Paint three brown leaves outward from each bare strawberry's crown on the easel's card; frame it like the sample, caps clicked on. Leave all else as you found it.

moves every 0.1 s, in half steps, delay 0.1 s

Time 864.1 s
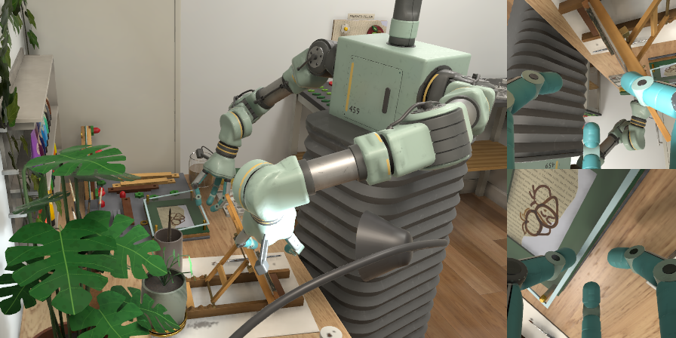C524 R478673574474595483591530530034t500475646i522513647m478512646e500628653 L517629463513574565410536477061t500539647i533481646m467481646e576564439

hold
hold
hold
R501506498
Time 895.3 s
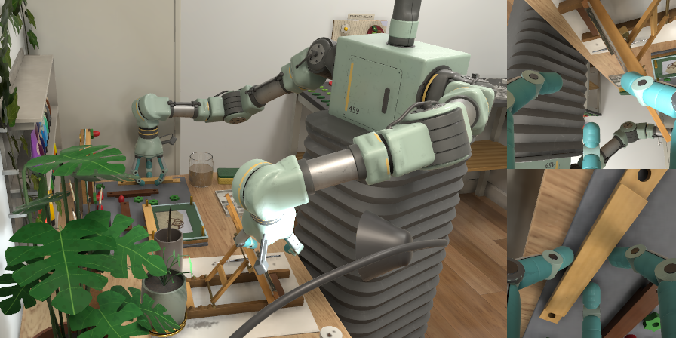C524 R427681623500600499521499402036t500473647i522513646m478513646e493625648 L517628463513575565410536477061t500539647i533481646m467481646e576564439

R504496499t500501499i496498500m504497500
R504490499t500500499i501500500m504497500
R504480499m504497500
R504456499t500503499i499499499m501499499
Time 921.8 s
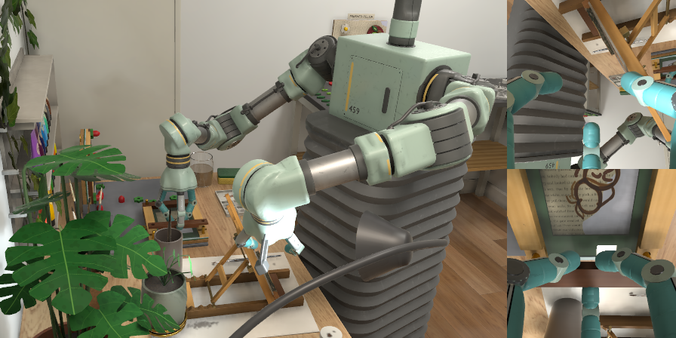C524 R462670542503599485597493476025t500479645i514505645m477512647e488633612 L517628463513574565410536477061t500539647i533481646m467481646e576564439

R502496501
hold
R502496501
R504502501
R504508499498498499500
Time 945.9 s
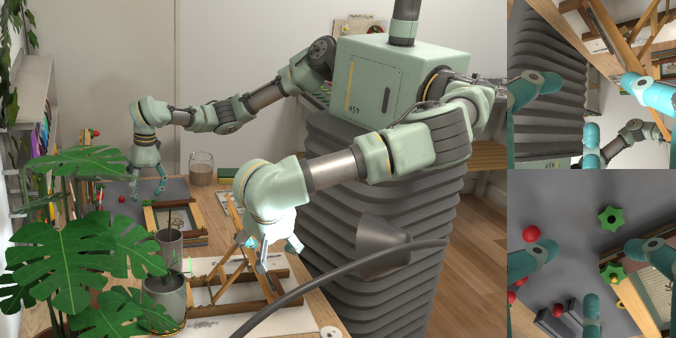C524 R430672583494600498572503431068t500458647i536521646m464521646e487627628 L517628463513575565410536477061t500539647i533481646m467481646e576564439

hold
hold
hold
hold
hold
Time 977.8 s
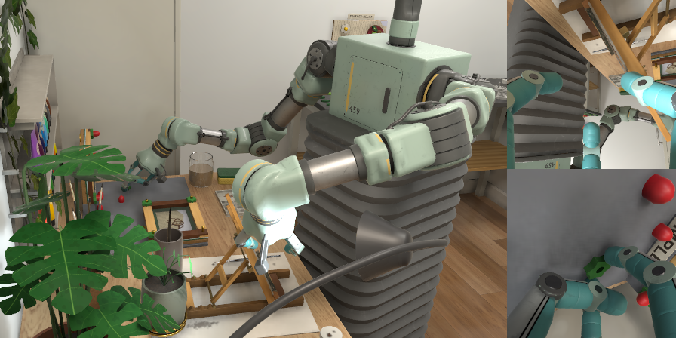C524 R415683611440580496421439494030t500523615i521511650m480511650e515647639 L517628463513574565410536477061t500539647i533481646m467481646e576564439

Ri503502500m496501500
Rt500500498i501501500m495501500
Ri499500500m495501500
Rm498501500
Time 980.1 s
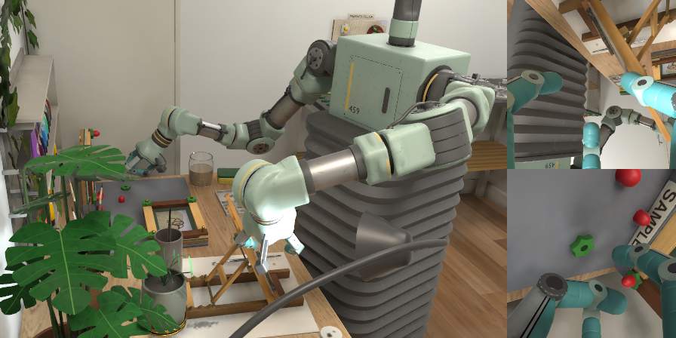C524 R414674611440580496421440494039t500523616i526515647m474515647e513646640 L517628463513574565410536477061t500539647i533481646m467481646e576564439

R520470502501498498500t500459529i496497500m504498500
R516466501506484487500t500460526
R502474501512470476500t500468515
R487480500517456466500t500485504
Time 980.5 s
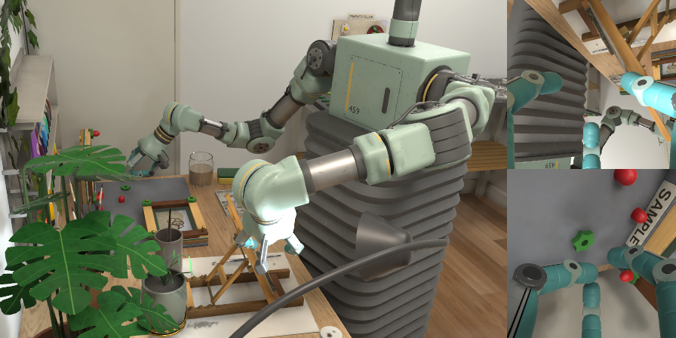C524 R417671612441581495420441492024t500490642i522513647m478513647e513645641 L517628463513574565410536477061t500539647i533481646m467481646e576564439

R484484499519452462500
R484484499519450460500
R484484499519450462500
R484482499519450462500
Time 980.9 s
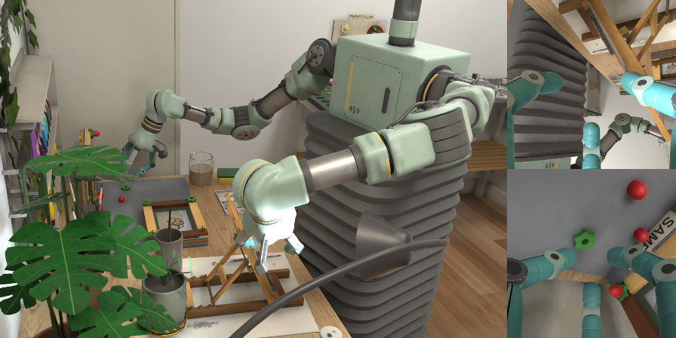C524 R415669611462592491415462464034t500476646i522512647m478513647e499634643 L517628463513575565410536477061t500539647i533481646m467481646e576564439

R484484499519452462500
R486486498519452462500
R486492498517456466500
R492510498512468475500
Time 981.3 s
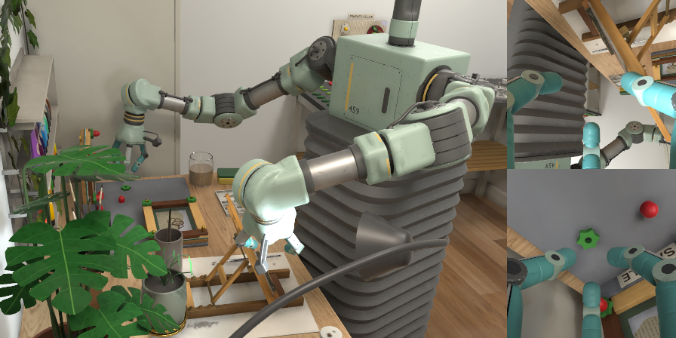C524 R412667611487599495424487436034t500475646i522512647m478513647e486623635 L517628463513575565410536477061t500539647i533481646m467481646e576564439

R497526497509482486500
R503528499504492495500
hold
hold
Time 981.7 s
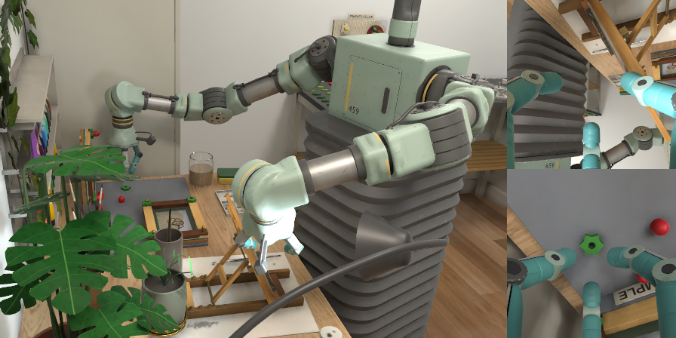C524 R411671611500600500434500425034t500475646i522512647m478513647e480618627 L517629463513574565410536477061t500539647i533481646m467481646e576564439

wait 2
R504496499
hold
R506496500
hold
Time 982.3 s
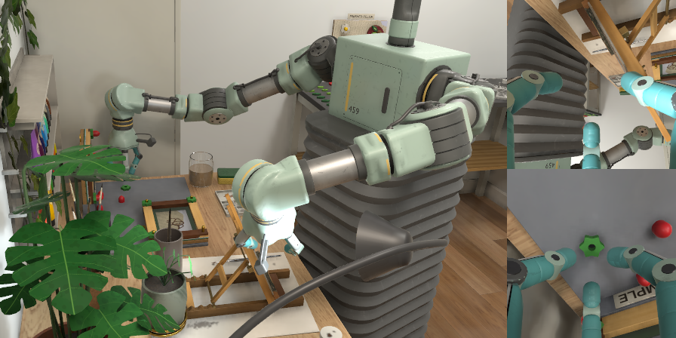C524 R410671611499600500434499425034t500475646i522512647m478513647e480618627 L517628463513575565410536477061t500539647i533481646m467481646e576564439

hold
hold
R504514499
R505530497
R505540497
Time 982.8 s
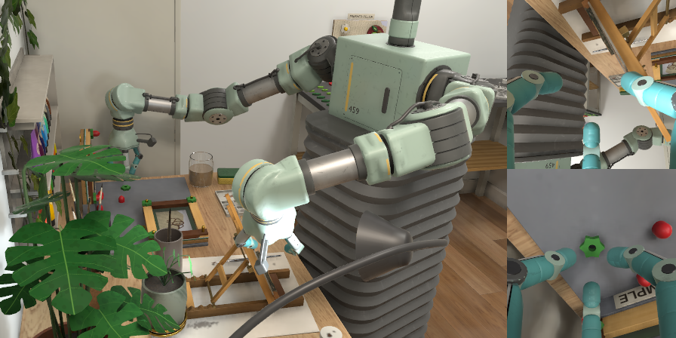C524 R411672611499600499434499425034t500475646i522512647m478513647e480618627 L517628463513575565410536477061t500539647i533481646m467481646e576564439

R503534499
R504528499
R504524499
R504516499
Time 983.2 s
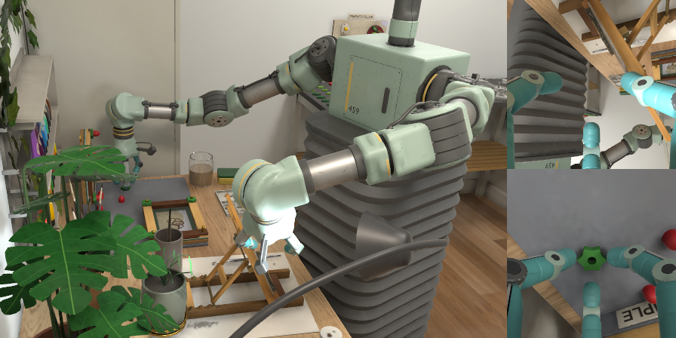C524 R411679611500600499434499425034t500475646i522512647m478513647e480619626 L517628463513575565410536477061t500539647i533481646m467481646e576564439

hold
hold
hold
Rt500505500i495498500m505497500
R504496499
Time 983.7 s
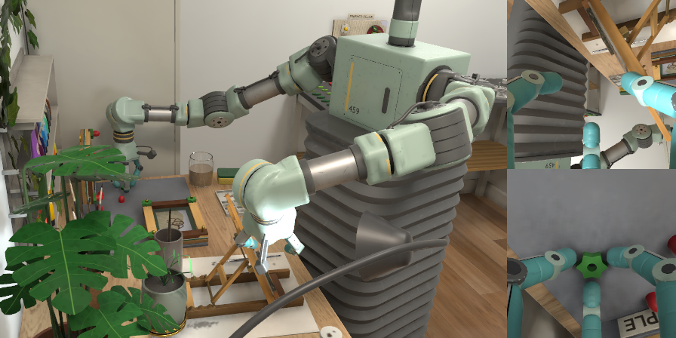C524 R411681611499600500434499425034t500475646i522512647m478513647e481620625 L517628463513575565410536477061t500539647i533481646m467481646e576564439

Ri495497500
Rt500504500i495497499m506497499
Rt500502500i499499499m506497499
Rt500502499i496498498m505497498
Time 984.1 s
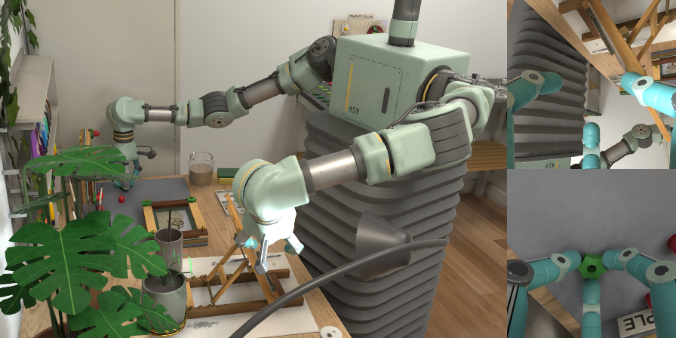C524 R411681611499600500434499425025t500480647i517510647m481511647e481620625 L517628463513575565410536477061t500539647i533481646m467481646e576564439

Rt500506497i491495496m510494495
Rt500510495i486492493m514492492
Rt500510495i486492492
Ri486492493
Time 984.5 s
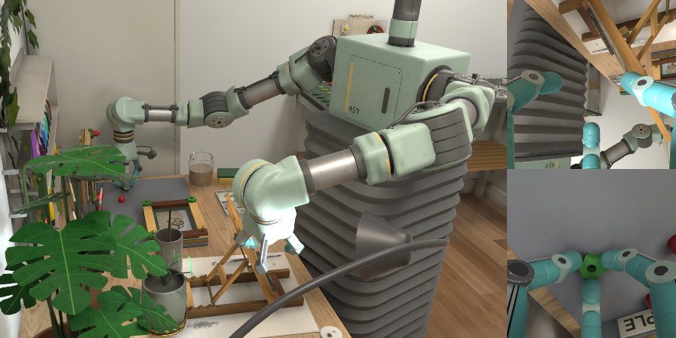C524 R411681611499600500434499425021t500482646i516509646m483509646e481620625 L517628463513575565410536477061t500539647i533481646m467481646e576564439

Rt500506497i491495496m508495496
Rm508496497
Rt500505499i491495496m509495496
R506498500t500506498i490495495m510495495
R506496502
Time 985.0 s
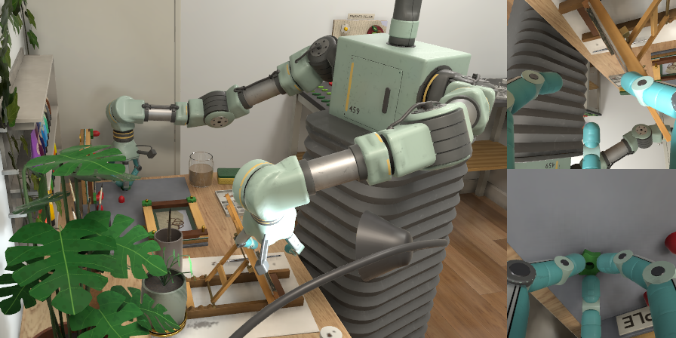C524 R411681611499600499434499425014t500485644i513507645m487507645e481620625 L517628463513574565410536477061t500539647i533481646m467481646e576564439

R504492501
R504484501
R504474501
R507458498
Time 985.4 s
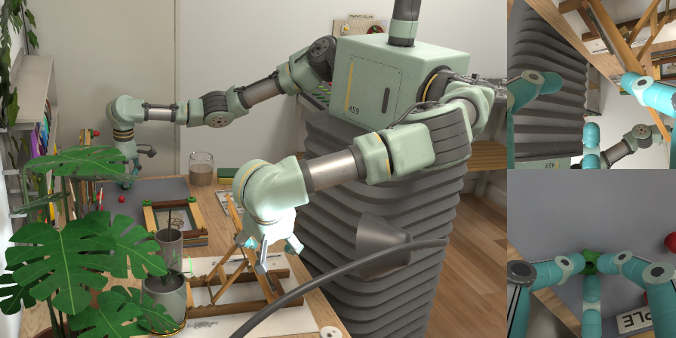C524 R411680611500600499434499425014t500485645i512507645m487508645e481620626 L517629463513574565410536477061t500539647i533481646m467481646e576564439

R510442495500502500500
R528440478500506500500
R554454450500510500500
R581474423500514500500
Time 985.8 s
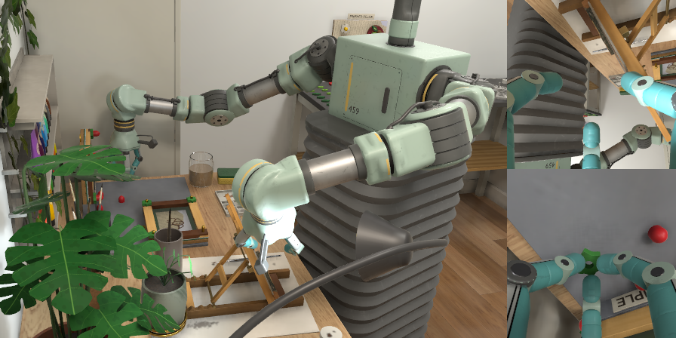C524 R413671609499600499433499426014t500484645i512507645m487508645e481619628 L517628463513575565410536477061t500539647i533481646m467481646e576564439

R595486409500516500500e532548498
R598488405500518500500e525536500
R598490404501518498500e514514509
R601492402499518497500e503500511
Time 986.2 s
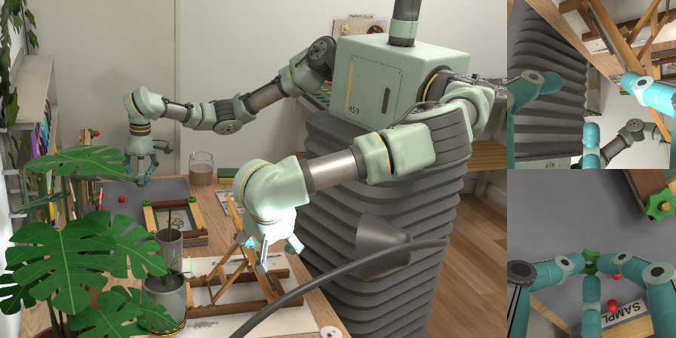C524 R428668594498600500426499433014t500484645i512507645m487508645e487627630 L517628463513574565410536477061t500539647i533481646m467481646e576564439

R603492403499518497500e497496501
R602492405498520499500e496500486
R600492404498520499500e492500474
R598492404498520499500e489500463
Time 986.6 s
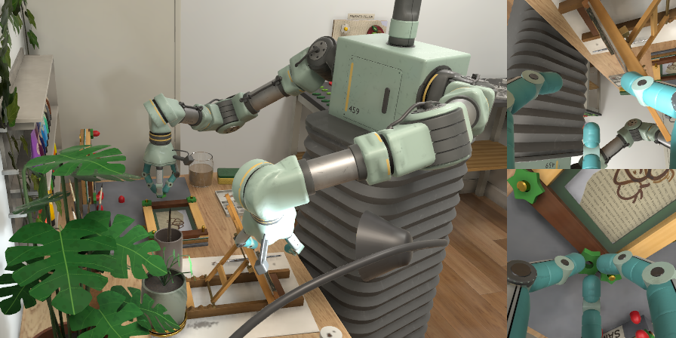C524 R446668577498600500419499441014t500484645i512507645m487508645e487627632 L517628463513575565410536477061t500539647i533481646m467481646e576564439

R599492402499518497500e486500453
R600490404499518497500e484498444
R600490404498518499500e483498436
R597494409500518500500e487500431
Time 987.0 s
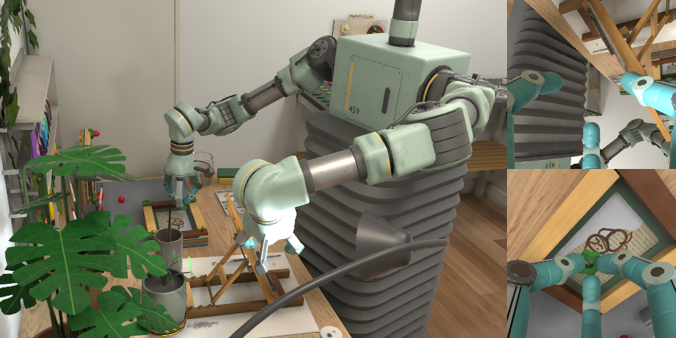C524 R463667560499600500413499451014t500484645i512507645m487508645e485627625 L517628463513574565410536477061t500539647i533481646m467481646e576564439

R589498413500518500500e490504425
R570500432500514500500
R542500461
hold
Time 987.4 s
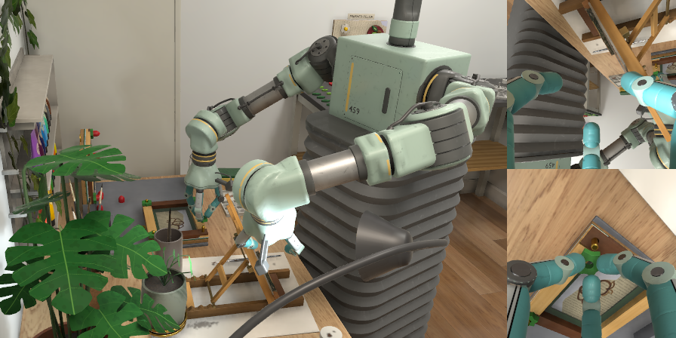C524 R477667545498600500409499459014t500484645i512507645m487508645e483627614 L517629463513574565410536477061t500539647i533481646m467481646e576564439

R502496501
hold
hold
hold
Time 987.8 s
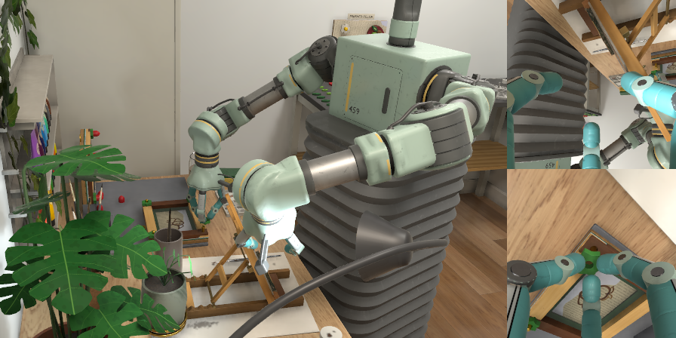C524 R478667545499600500408499460014t500484645i512507645m487508645e483627612 L517628463513574565410536477061t500539647i533481646m467481646e576564439

hold
R499498502
R499498504
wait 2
R502498501
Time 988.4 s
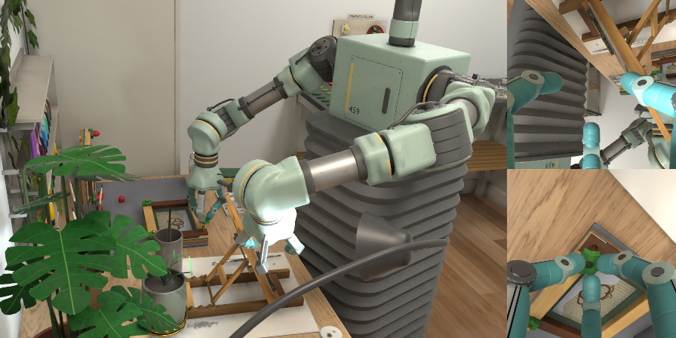C524 R477667545499600500408499460014t500484645i512507645m487508645e483627613 L517628463513574565410536477061t500539647i533481646m467481646e576564439

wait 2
R501502498
R501508498501500498500
R501512496e500500494
R501512498e497496495
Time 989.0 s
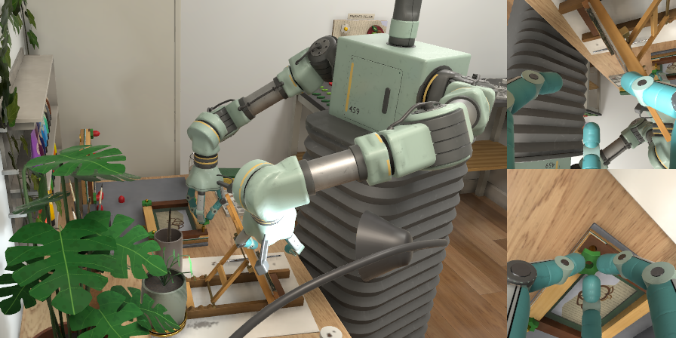C524 R477668545499600500409499460014t500484645i512507645m487508645e483627612 L517628463513574565410536477061t500539647i533481646m467481646e576564439

R501510498
R500508500
R502510501
R502512501
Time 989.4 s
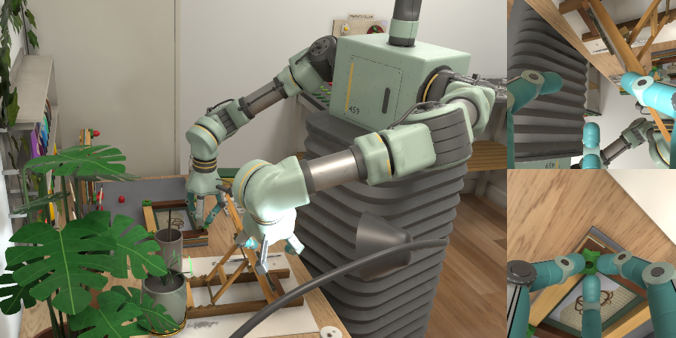C524 R477670544499600500408500460014t500484645i512507645m487508645e483627612 L517628463513574565410536477061t500539647i533481646m467481646e576564439

R502514501
R504512501
R503508503
hold
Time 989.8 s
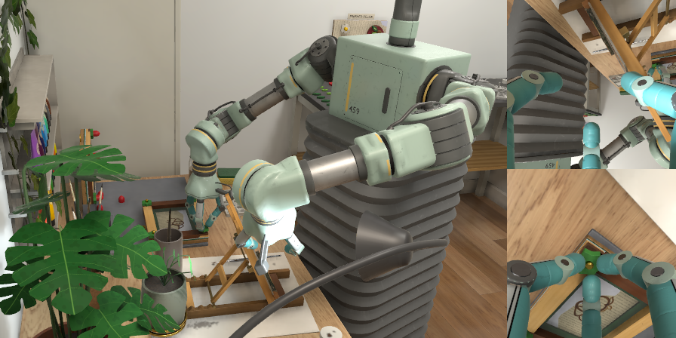C524 R477673544500600500408500460014t500485645i512507645m487508645e485629612 L517629463513574565410536477061t500539647i533481646m467481646e576564439

Ri491494495
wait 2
Rt500505498i493495496m508495496
R502498501t500499500i499499499m501499499
Rt500493501i507503501m494503501
Rt500490502i509505502m491505502
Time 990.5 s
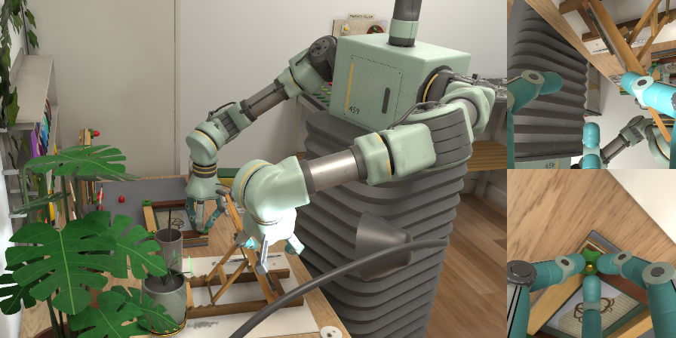C524 R477673544499600500408500460014t500485645i512507645m487508645e485629612 L517629463513574565410536477061t500539647i533481646m467481646e576564439

Ri509505502m491505502
Rm495503501
Rt500499500
hold
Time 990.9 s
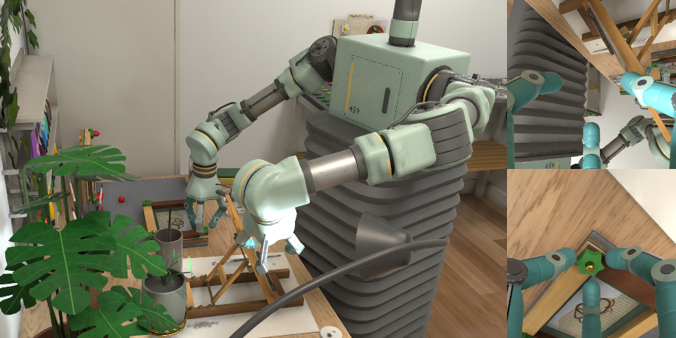C524 R477673544500600500408500460033t500475647i521512646m479512646e485629612 L517628463513574565410536477061t500539647i533481646m467481646e576564439

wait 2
R498490506
R490480511
R464474528500498500500
R431478551500496500500e491484533
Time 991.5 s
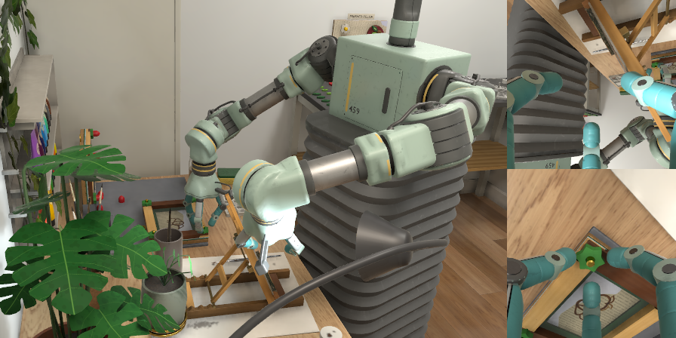C524 R476672545500600500409500460034t500475647i522513647m478513647e484628613 L517629463513574565410536477061t500539647i533481646m467481646e576564439

R403484572500494500500e498490546
R391490583500494500500e502492545
R386490585500494500500e498488537
R386490585500494500500e497486528
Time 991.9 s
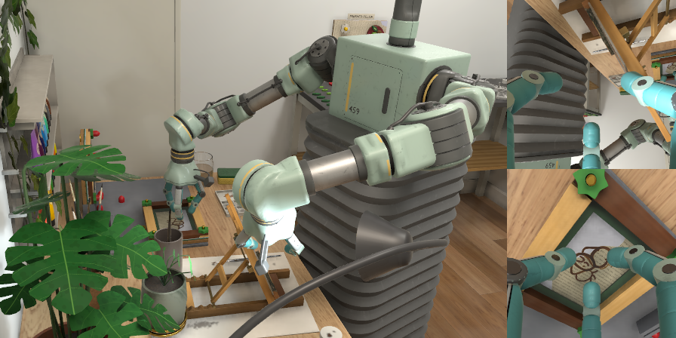C524 R460669557500600500410500457034t500475647i522513647m478513647e483626620 L517628463513574565410536477061t500539647i533481646m467481646e576564439

R389490584500494500500e496488520
R389488582499494502500e493486510
R389488584499494502500e489484501
R387488583499492502500e485480489
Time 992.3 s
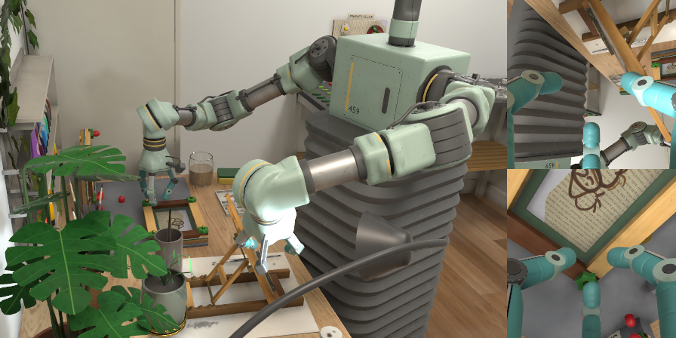C524 R439668571500600500412500453034t500475647i522513647m478513647e483623625 L517629463513574565410536477061t500539647i533481646m467481646e576564439

R389488582499492502500
R390490580501492503500
R406500569501494503500
R436520549
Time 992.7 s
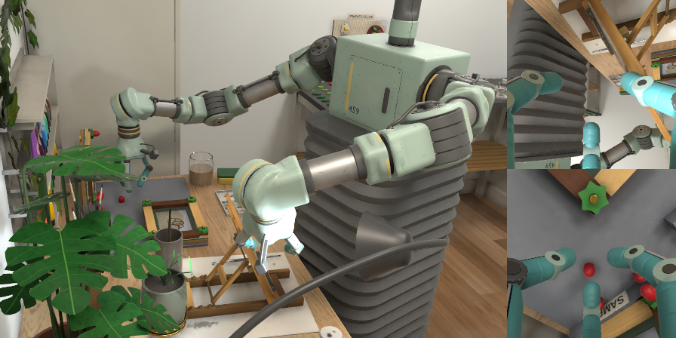C524 R419667586500600499414500450034t500475647i522513647m478513647e479619624 L517628463513575565410536477061t500539647i533481646m467481646e576564439

R468528528
hold
R499504502
hold
